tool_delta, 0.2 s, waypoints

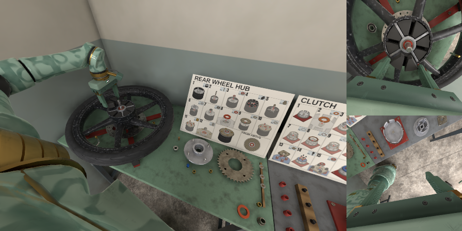R 531 189 -153, 0 100 1, 82 0 -57, 110. L -304 397 507, 0 100 0, -37 0 -93, 74. Base. Head 35 45. Camera 570, 0 71 71, 100 0 0

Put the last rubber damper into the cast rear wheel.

R500500500 L502499508500500500495 B500500500 E499500
